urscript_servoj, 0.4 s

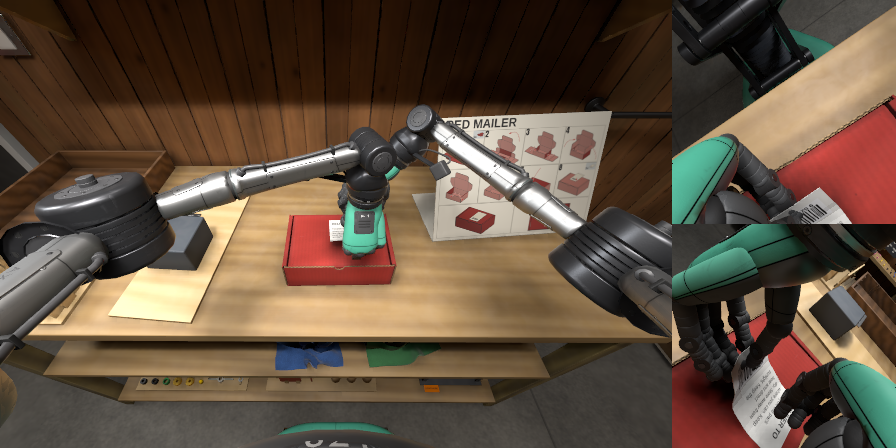R joints 65 25 -58 65 95 -83 -74, 529 -65 979, 3 3 -100, -26 97 2, 38, tips 15 21 125, 21 73 125, 4 73 125, -13 74 121, -27 76 109. L joints 75 11 -82 82 77 -96 -106, 455 -27 972, 53 7 -85, 85 3 53, 0, tips 15 -40 123, 21 -49 125, 5 -50 124, -13 -47 122, -27 -49 109. Torso joints 345. Base. Head 0 45. Camera 98 0 1402, 69 0 -73, 0 -100 0
servoj([1.1301, 0.4281, -1.0175, 1.1373, 1.6597, -1.4424, -1.2948]) # right
rq_move(154) # right
set_thumb([0.015, 0.021, 0.125]) # right
set_index([0.021, 0.073, 0.125]) # right
set_middle([0.004, 0.073, 0.125]) # right
set_ring([-0.013, 0.074, 0.121]) # right
set_little([-0.027, 0.076, 0.109]) # right
servoj([1.3140, 0.1836, -1.4283, 1.4301, 1.3440, -1.6784, -1.8474]) # left
rq_move(255) # left
set_thumb([0.015, -0.040, 0.123]) # left
set_index([0.021, -0.049, 0.125]) # left
set_middle([0.005, -0.050, 0.124]) # left
set_ring([-0.013, -0.047, 0.122]) # left
set_little([-0.027, -0.049, 0.109]) # left
set_torso([0.345])
set_base([0.000, 0.000, 0.0000])
set_head([-0.0024, 0.7779])

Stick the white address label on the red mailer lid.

servoj([1.1272, 0.4038, -1.0244, 1.1271, 1.6483, -1.4283, -1.2862]) # right
set_little([-0.027, 0.075, 0.109]) # right
servoj([1.3143, 0.1850, -1.4276, 1.4309, 1.3445, -1.6783, -1.8483]) # left
set_thumb([0.020, -0.072, 0.106]) # left
set_index([0.019, -0.028, 0.114]) # left
set_middle([0.005, -0.037, 0.116]) # left
set_base([0.000, 0.000, 0.0003])
